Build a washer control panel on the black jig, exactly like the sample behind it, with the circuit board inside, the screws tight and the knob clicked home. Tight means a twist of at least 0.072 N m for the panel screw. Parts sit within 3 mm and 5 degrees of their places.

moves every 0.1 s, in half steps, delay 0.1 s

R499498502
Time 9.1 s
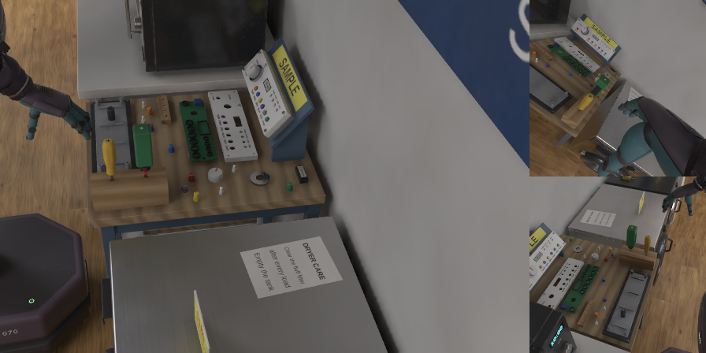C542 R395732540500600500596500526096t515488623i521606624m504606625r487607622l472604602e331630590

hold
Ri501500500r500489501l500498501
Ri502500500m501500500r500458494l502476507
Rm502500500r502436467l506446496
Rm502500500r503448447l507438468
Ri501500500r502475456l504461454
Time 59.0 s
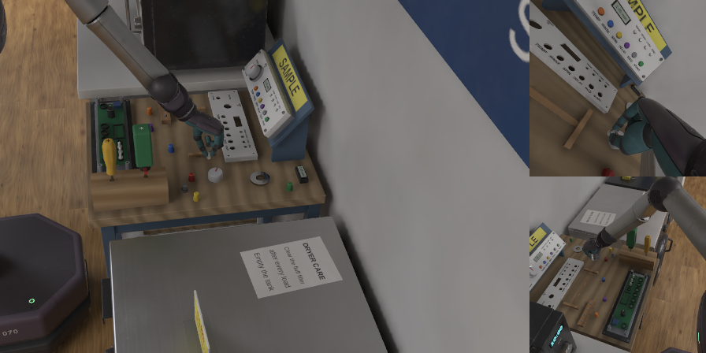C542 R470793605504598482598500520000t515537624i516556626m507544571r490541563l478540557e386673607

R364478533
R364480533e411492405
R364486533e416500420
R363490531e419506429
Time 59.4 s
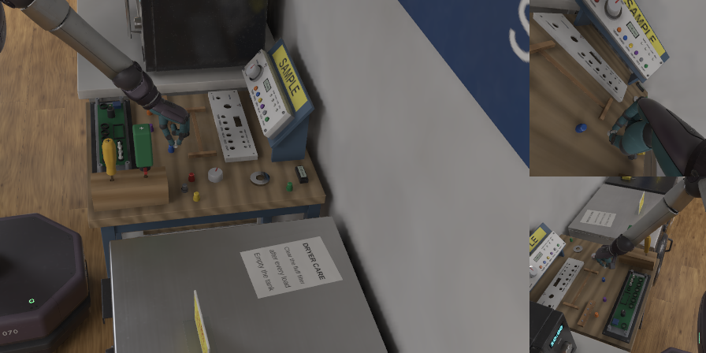C542 R447789611504598482598500520000t515537624i516556626m507544571r490541563l478540557e369669585

R363496531e423510438
R366502530e429520444
R373510530e436530451
R398520524e450536459
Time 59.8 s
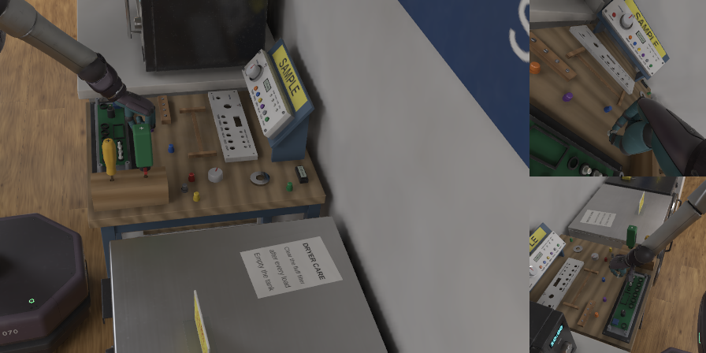C542 R424788616504598482598500520000t515537624i516556626m507544571r490541563l478540557e355671573

R428528517e469544474
R461522509
R483512504
hold
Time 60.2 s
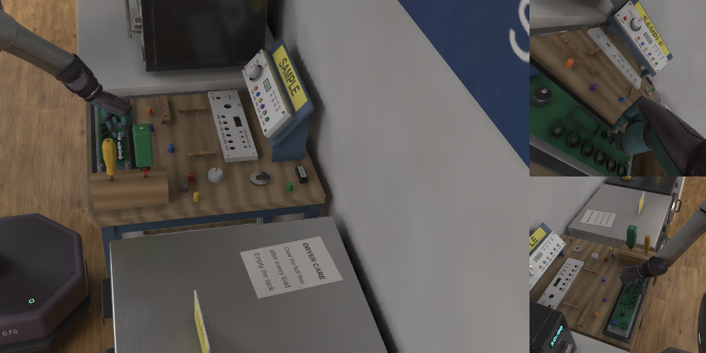C542 R410792619504598483598500520000t515537624i516556626m507544571r490541563l478540557e348678568

hold
hold
Rt501502499
hold
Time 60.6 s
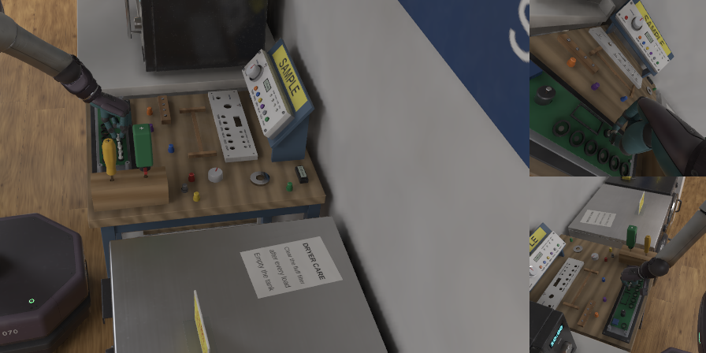C542 R409793620504598483598500520000t515537624i516556626m507544571r490541563l478540557e348678567

hold
R500500500
hold
hold
R497500501
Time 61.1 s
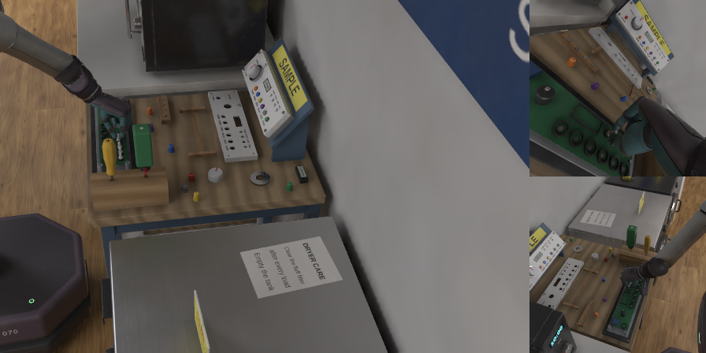C542 R410793619504598483598500520000t516537624i516556626m507544571r490541563l478540557e349678567

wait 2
R497500501500500496500
R497502501501500491500
R497504501500500488500
R497506501501500491500
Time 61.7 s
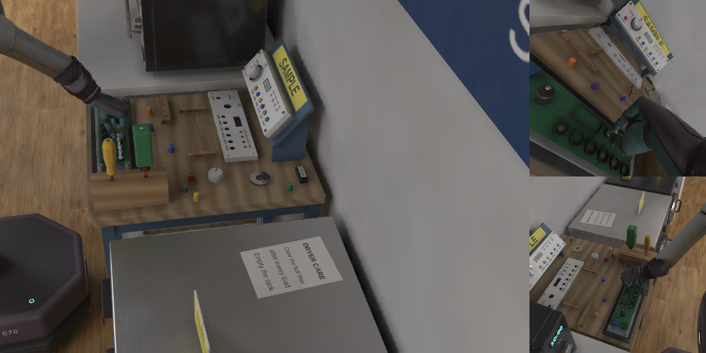C542 R410793619506598483598498520000t516537624i516556626m507544571r490541563l478540557e347680566

R496508502
R497512501499500497500
hold
hold
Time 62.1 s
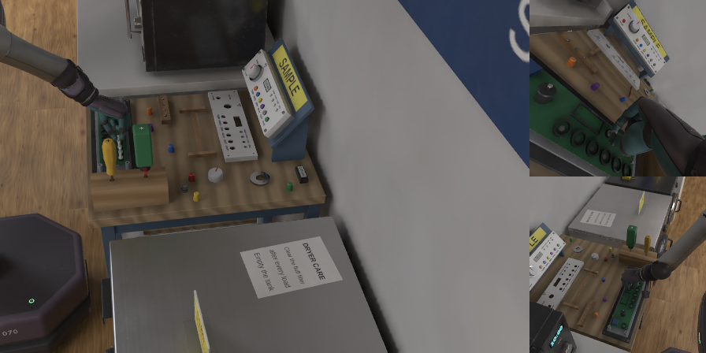C542 R410794619510598483598494520000t516537624i516556626m507544571r490541563l478540557e345684565

hold
hold
Rt500501500i500498500
Rt499500500i500499500
